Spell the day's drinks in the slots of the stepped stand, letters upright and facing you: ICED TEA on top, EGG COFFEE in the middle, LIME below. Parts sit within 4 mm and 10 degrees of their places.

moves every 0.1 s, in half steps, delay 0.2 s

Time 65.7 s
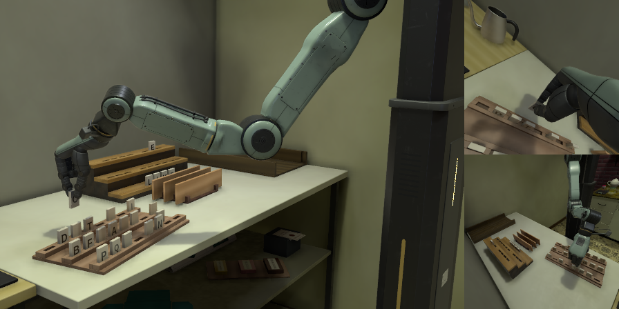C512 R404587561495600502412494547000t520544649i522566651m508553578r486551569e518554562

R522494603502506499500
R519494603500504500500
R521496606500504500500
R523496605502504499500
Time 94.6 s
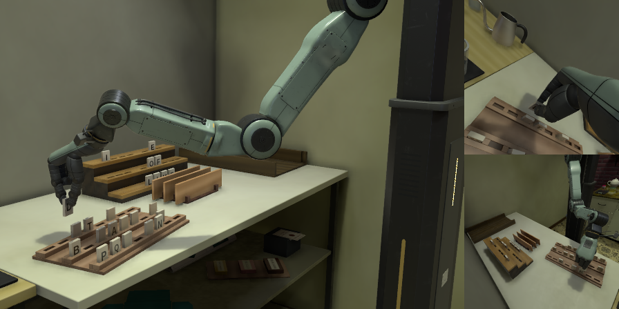C512 R403589552495600502411495545000t519544649i522566651m508553579r487550570e516552557

R508482604500504500500
R507484605500504500500
R507484605502506499500
R507484605502506499500
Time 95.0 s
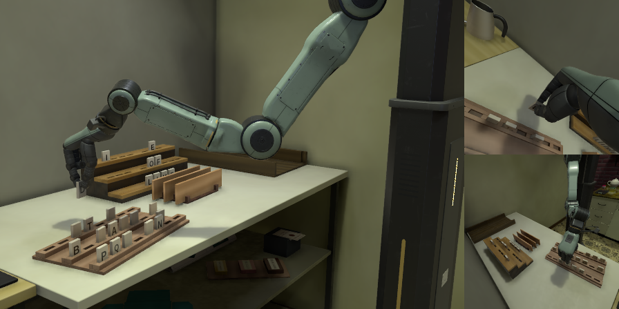C512 R404585575495600502412495547000t519544649i522566651m508554578r487550570e518554567

R506486604
R507486605503504501500
R508488604501506502500
R508488604500506500500
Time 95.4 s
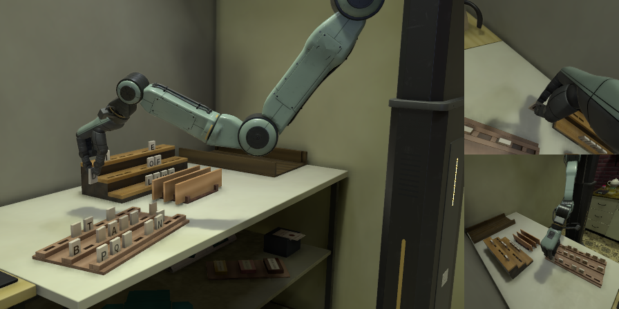C512 R406582598496600502414495550000t519544649i522566651m508554578r487550570e518554576

R507490605502504499500
R507490605502504499500
R507490605500506500500
R508490604501506502500
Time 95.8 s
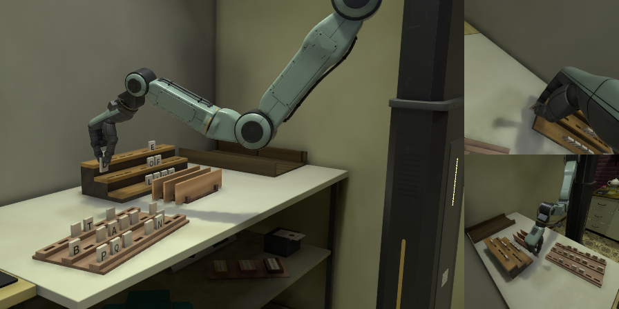C512 R407579622496600503415495553000t519544649i522566651m508554578r487550570e516552585

R508492604501504502500
R508494604501504502500
R507494605501506502500
R508496607
